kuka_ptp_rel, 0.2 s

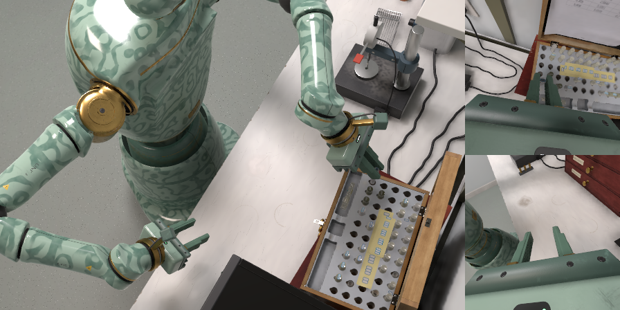R joints 74 106 -77 125 -48 55 -99, 392 -323 121, 27 77 -57, 94 -33 0, 40. L joints 129 -9 -104 54 -122 88 -136, 693 -67 263, 62 4 -78, 7 -100 0, 11. Torso joints 185. Camera 771 -576 1301, -30 34 -89, 86 50 -10

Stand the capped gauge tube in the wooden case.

L: PTP_REL {A1 -1.04, A2 0.30, A3 -0.50, A4 1.08, A5 -0.64, A6 -0.97, A7 1.58}
L: GRIP(0.3)
